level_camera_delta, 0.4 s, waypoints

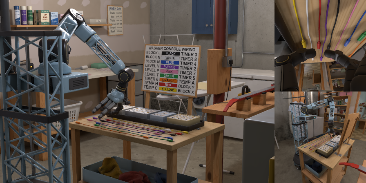R -175 563 2529, -38 91 18, -64 -11 -76, 20, tips 0 -23 158, 30 125 156, 0 21 160, -30 125 156. Base. Camera 607, 0 16 99, 100 1 0

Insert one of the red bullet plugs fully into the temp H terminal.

R512531491517504526501t500500500i500499500m500500500r500499500 B500500500
